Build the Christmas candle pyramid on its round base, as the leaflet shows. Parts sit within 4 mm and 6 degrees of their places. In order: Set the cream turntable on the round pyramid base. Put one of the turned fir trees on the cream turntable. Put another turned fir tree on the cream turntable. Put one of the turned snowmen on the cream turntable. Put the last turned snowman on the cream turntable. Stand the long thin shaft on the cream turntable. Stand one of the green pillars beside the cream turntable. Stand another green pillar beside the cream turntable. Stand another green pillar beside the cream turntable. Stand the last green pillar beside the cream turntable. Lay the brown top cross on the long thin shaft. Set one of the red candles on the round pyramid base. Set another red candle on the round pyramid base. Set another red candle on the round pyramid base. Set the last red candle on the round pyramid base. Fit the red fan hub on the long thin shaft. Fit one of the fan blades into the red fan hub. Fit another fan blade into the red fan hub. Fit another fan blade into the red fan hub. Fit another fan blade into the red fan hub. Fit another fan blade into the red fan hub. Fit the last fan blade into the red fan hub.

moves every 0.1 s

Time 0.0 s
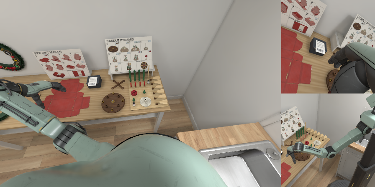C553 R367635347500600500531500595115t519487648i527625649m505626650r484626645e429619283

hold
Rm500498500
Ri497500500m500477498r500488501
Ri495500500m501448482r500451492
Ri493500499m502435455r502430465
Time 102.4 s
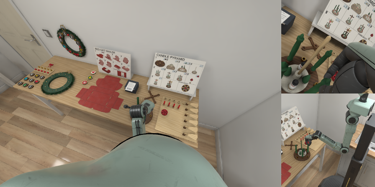C553 R511686350501600501555498584006t521538648i522572650m508554576r486552567e505664242

R500504500
R500503500
hold
hold
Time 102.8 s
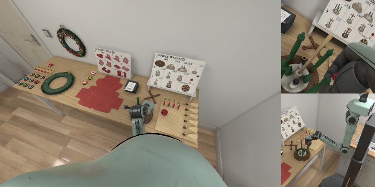C553 R511688350501600501555498584006t521538648i522572650m508554576r486552567e505664242

hold
R500499500t501509497i501491497
R500498500t499500500i500499500
Rt500499500i500501500
hold
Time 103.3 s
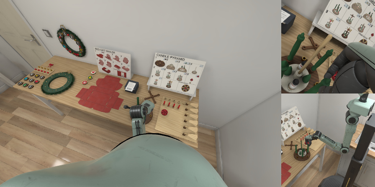C553 R511687350501600502555498584009t520536649i522574650m508554576r486552567e505664242

Rt501500500i500501500
Rt501499500i500501500
Rt500495500i499505500m500500501r500500501
R500499500t499493500i499508499m500500502r500498505
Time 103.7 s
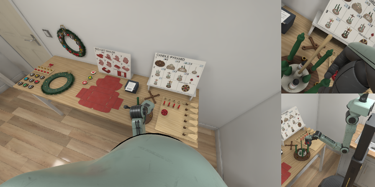C553 R511687350501600501555498584013t521534649i521577650m508554576r486552568e505664242

R500493500t499495500i499506500m500499508r500499506
R500486500t499498500m500499505r500499506
R500480500m500500507r501499506
R501478500m500500503r501498505
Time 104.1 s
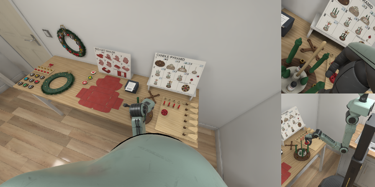C553 R511681350501600502555498584018t520530649i520582650m508553584r486550576e505664244

R508482503500501501500r500498504
R516490508501501503500t499499500i499501500m500500503r500499503
R527501516503501505500t500496500i499505499
R535510522504501506500t500493500i499508499
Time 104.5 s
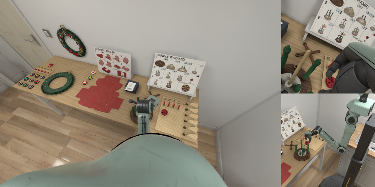C553 R520678355496600504556499583022t519528649i520584650m508553587r487548580e505664249

R536518527504501507500m499500502
R534523531505502507500t500496500m499500502
R529526534505502506500
R525528536505502506500m500500501
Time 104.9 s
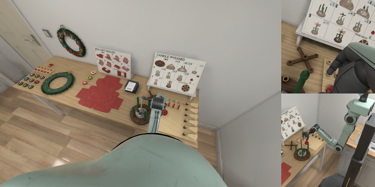C553 R533688369485598510558500582030t519523649i520590649m508553589r487548580e508663256

R520530537505502506500
R515530538506502506500
R509530540506502506500
R505531541506502506500
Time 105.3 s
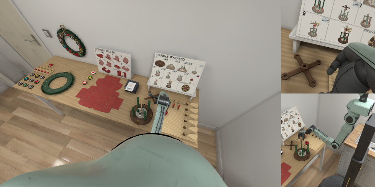C553 R539701386475595518560500580030t519523649i520590649m508553589r487548580e512661267

R501530541506502506500
R496529541505502506500
R491528540505501505500
R488527538506501505500
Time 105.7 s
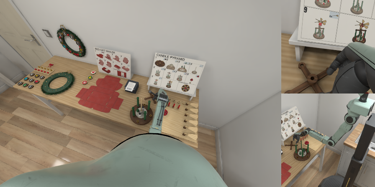C553 R537714404467591524561501579030t519523649i520590649m508553589r487548580e515657280

R488522532505502505500
R488516524504502504500
R491509513
R496504504
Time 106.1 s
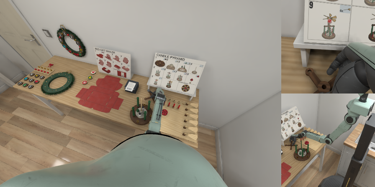C553 R533719413463588529562500578030t519523649i520590649m508553589r487548580e517653289

hold
R499500500
hold
hold
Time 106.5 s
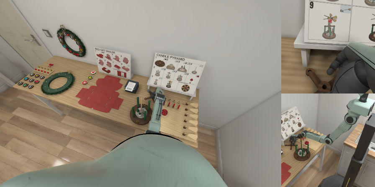C553 R533720413464588529562500578030t519523649i520590649m508553589r487548580e516653289

R499500500
R499500500
hold
hold
R501506501500500501500
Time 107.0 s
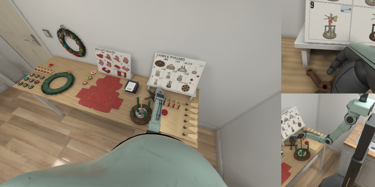C553 R532720413464588529562500578030t519523649i520590649m508553589r487548580e516653289

R501513502t500502500
R501514502t500505500i500496500
R501512500
R500507499t500504500
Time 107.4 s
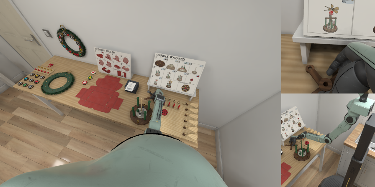C553 R533725414463588529562500578025t520526649i520588650m508553589r487548580e517652291

Rt500504500i500497500
Ri500497500
Rt500504500i500497500
Rt500504500i500497500
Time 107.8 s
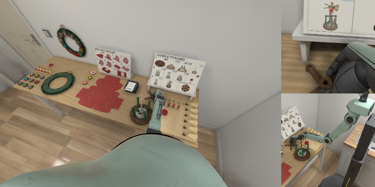C553 R533726414463588529562500578020t520530649i520585650m508553589r487548580e517652292

Rt500504500i500497500
Rt500504500i500497500
Rt500504500i500497500
Rt499504500i500497500
Rt500502499i500498500
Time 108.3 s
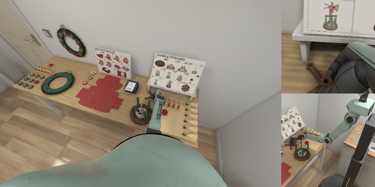C553 R533726414463588529562500578014t520535649i520582650m508553589r487548580e517652292

Rt501509497i501491498m500500498r500500497
R500499500t501516495i502484496m500500496r500500496
R500492500t502517495i503482495
R500486500t502517495i503482495m500500496r500500496
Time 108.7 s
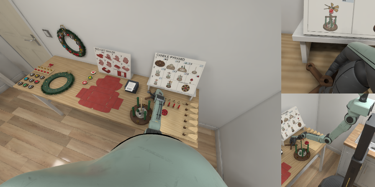C553 R533724414463588529562500578012t520536648i520581650m508553586r487548576e517652291

R500490500m500500496
R500497500m500500496r500500497
Rm500500496r500501497
hold
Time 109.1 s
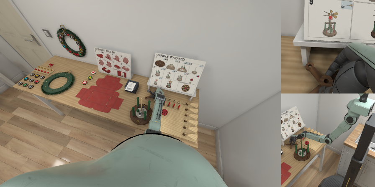C553 R533722414463588529562500578011t520536648i521581650m508553581r487549573e517653290

Rm500500497r500501497
Rm500500497r500501497
R501499499
Rm500501498r500501498
